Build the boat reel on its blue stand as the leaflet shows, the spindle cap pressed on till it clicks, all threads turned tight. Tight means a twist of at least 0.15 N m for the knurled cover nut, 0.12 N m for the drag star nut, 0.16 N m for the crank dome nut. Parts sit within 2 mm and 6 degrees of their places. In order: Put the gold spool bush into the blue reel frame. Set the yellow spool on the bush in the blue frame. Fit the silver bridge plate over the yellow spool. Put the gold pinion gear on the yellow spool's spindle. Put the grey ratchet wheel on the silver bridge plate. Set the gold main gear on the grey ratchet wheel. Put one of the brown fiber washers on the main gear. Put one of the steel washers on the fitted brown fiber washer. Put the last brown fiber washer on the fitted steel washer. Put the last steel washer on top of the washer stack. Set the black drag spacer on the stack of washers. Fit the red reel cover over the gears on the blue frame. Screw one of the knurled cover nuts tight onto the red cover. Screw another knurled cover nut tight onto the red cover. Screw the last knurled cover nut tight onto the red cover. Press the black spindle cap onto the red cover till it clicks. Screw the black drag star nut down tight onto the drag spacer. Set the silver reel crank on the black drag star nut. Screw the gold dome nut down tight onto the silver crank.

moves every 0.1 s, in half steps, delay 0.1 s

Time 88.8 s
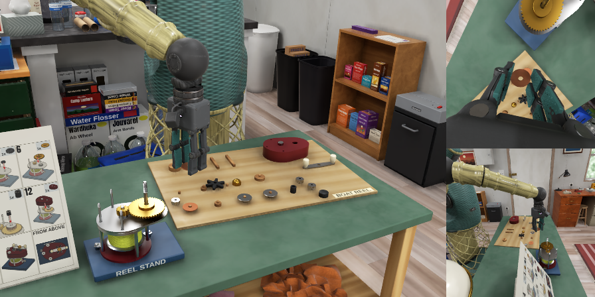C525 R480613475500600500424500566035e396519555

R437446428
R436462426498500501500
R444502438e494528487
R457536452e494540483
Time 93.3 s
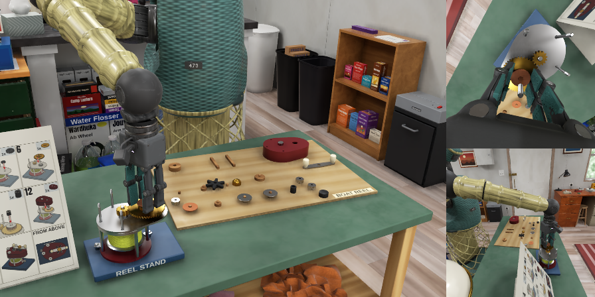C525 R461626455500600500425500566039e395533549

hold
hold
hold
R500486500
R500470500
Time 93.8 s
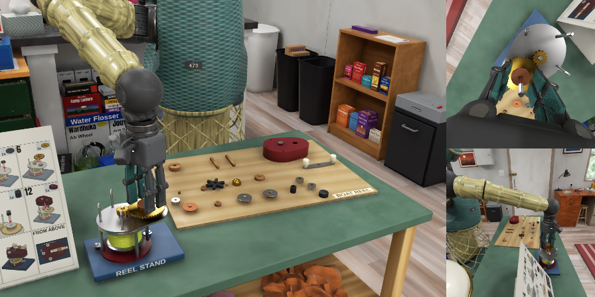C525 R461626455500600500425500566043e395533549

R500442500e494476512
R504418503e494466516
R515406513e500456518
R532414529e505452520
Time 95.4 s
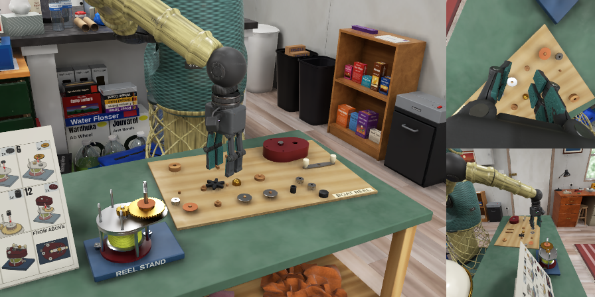C525 R505626492500600499425500566046e412519552

R550574545502502499500e547528487
R538574533e538532486
R523558520e523528489
R509538509
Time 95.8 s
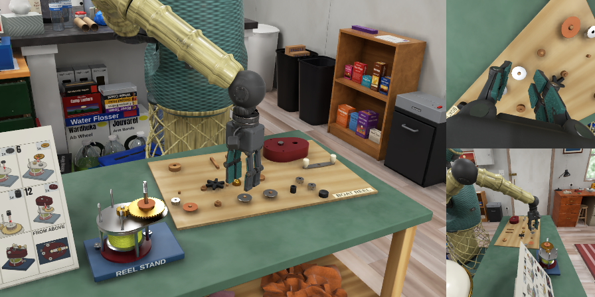C525 R516641502500600500425500566046e422524550

R502516504
hold
hold
hold
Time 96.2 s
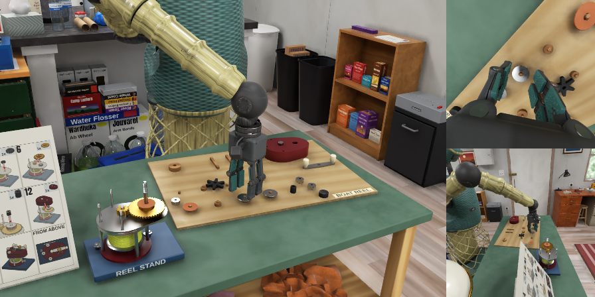C525 R517646503500600500425500566046e424527549

hold
R500512500
R500524500
R500526500
R500520500
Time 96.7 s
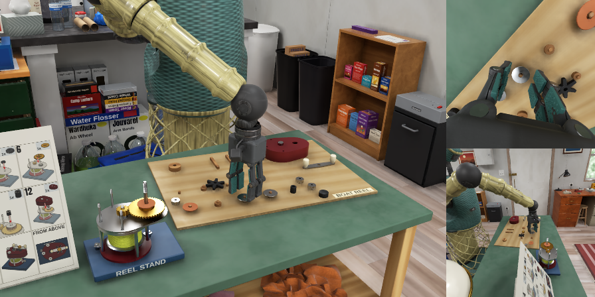C525 R517650503500600500425500566046e425529548

R500510500
hold
hold
R500500500498500501491
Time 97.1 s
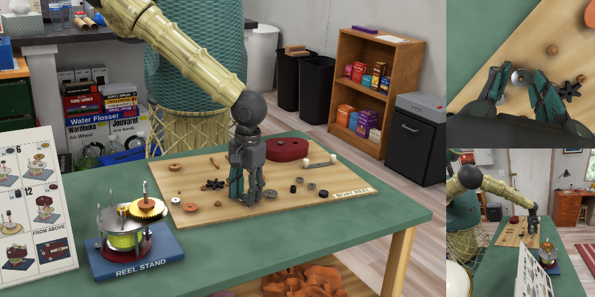C525 R517652503500600500425500566046e426529548

hold
hold
hold
R500500500500500500497
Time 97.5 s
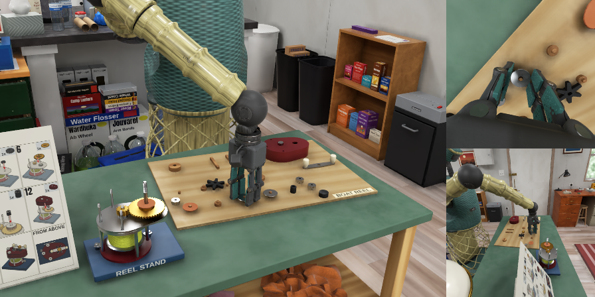C525 R517652503500600499425500566037e426529548

hold
R500500500500500500494
hold
hold
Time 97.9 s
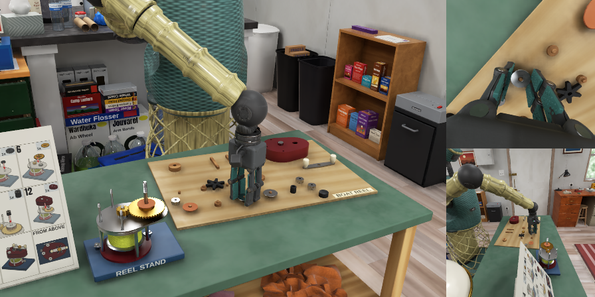C525 R517652503500600499425500566035e426529548

hold
hold
hold
R498500501
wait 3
R500486500e491498500
R497470499
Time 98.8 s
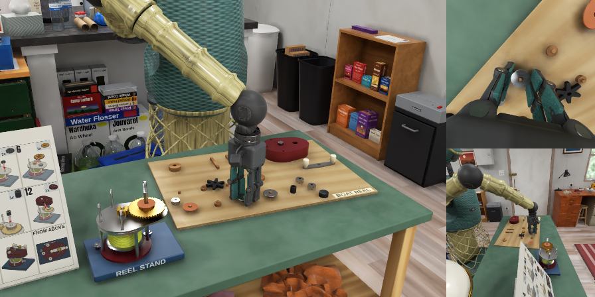C525 R517651503500600499425500566035e425529548

R489444490
R478424482e467466514
R461414465e453470513
R446418452502500499500
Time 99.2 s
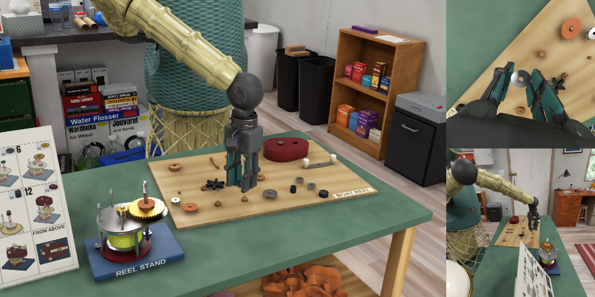C525 R513638500500600499425501566035e421524550

R438426443
R434430440e450486511
R432438439e453492509
R430440436e458494509
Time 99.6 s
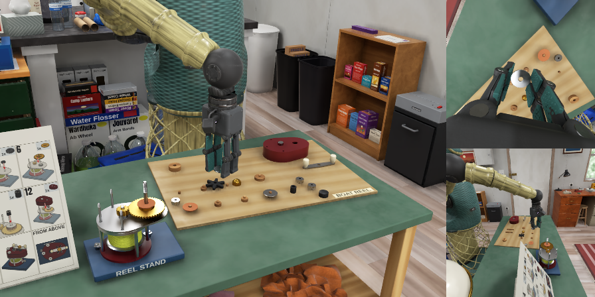C525 R497621486500600500425500566035e407519553

R427442435e461496507
R427442435498498501500e465498506
R427446435e470500503
R426452433e475504503
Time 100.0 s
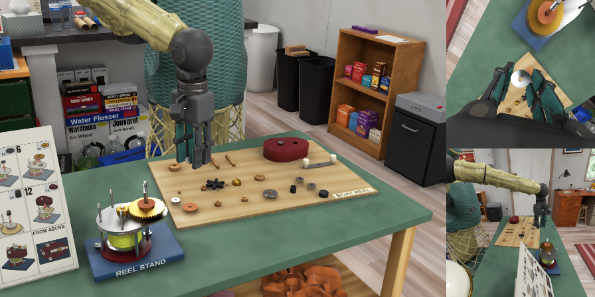C525 R481609472500600499424501566035e399519554

R423464430e479510499
R423478430e484518494
R431508438e488530488
R446538452e490538485
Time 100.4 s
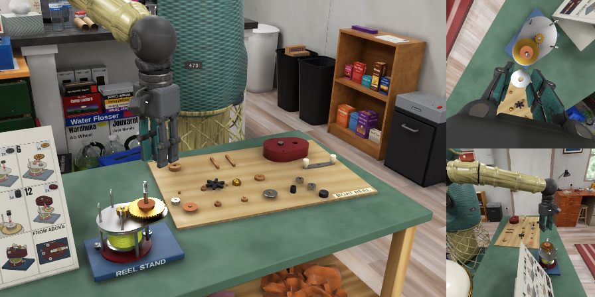C525 R467603459500600500424500566035e396521554

R472548473
R491536491
R501518502
hold
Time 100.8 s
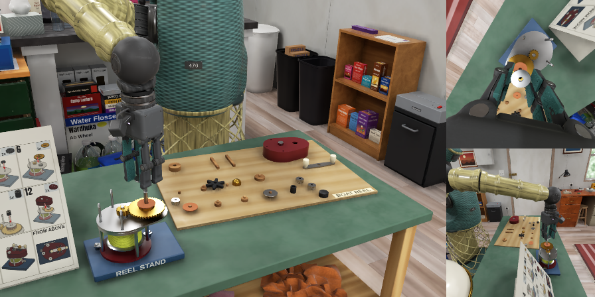C525 R461612454500600499425500566035e394527552

hold
hold
R503502501
R503502501
R503504501
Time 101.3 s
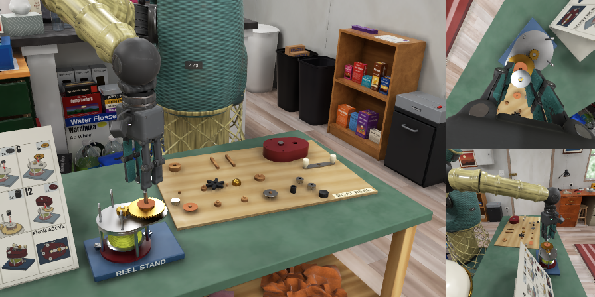C525 R461612455500600499425500566035e394527552

R501504502
R500506500
R500504500
R500504500
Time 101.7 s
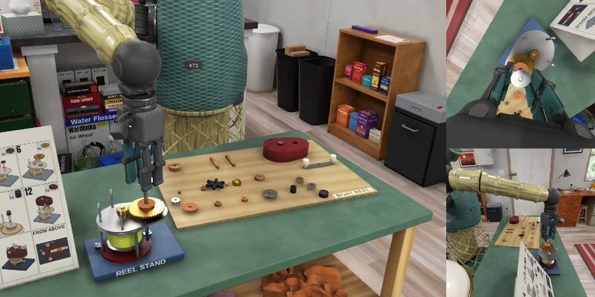C525 R461613455500600499425500566035e394528551

R501504502
R501504502
R500504500
R500506500
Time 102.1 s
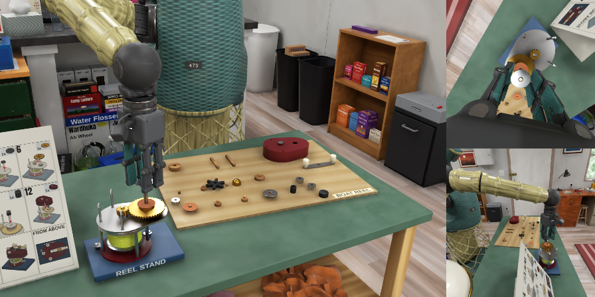C525 R461615455500600499424500566035e394528551

R500508500
R501510502
R501510502
R500510500
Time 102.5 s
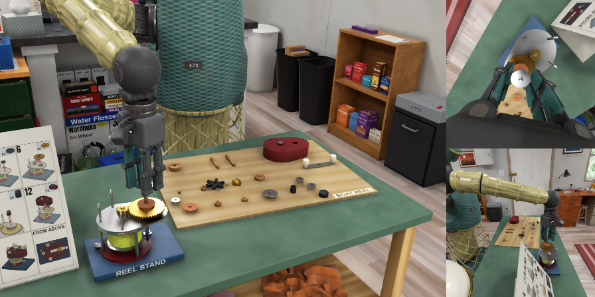C525 R461617455500600499424500566035e395529551

R500510500
R500512500
R502512499
R502510499
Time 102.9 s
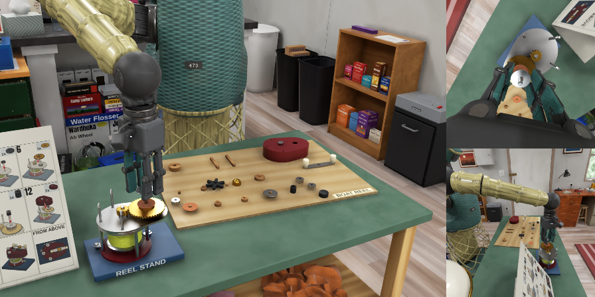C525 R461619455500600499424500566035e395530551

R501510502
R501510502
R500510500e499512494
R500510500
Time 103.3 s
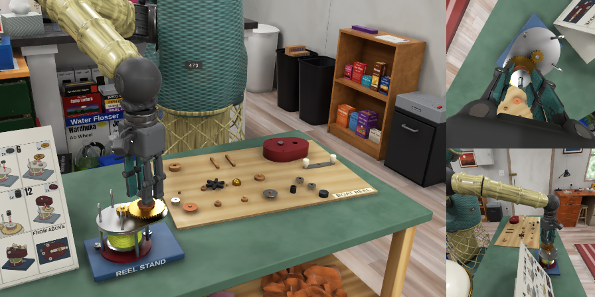C525 R461621455500600499424500566035e395530550

R500510500
R500508500
R501510502
R501512502
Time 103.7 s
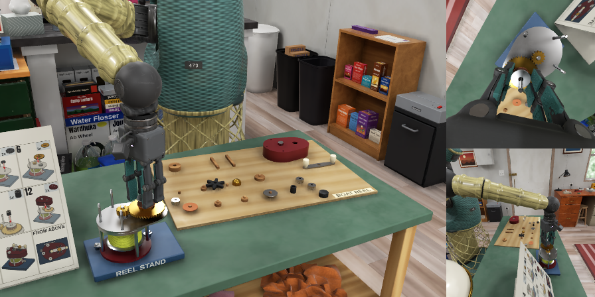C525 R461623455500600499424500566035e395532550

R500510500
R500506500
hold
R500502500502500499510
